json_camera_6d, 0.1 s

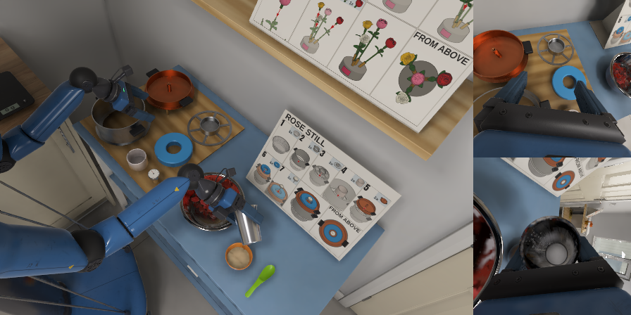R 41 190 978, 75 61 24, 53 -36 -77, 73. L -304 -172 1124, 61 22 76, 33 80 -50, 94. Base. Camera 1050, 6 -55 -83
{"right": {"position": [0.041, 0.190, 0.978], "rotation": [0.386, -0.706, 0.594, 0.531, -0.356, -0.769], "gripper": 0.073}, "left": {"position": [-0.304, -0.172, 1.124], "rotation": [0.722, -0.558, -0.409, 0.334, 0.799, -0.500], "gripper": 0.094}, "base": [0.000, 0.000, 0.000]}

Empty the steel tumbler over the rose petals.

{"right": {"position": [0.062, 0.206, 0.974], "rotation": [0.427, -0.773, 0.470, 0.524, -0.212, -0.825], "gripper": 0.064}, "left": {"position": [-0.304, -0.172, 1.124], "rotation": [0.722, -0.558, -0.409, 0.334, 0.799, -0.500], "gripper": 0.094}, "base": [0.000, 0.000, 0.000]}
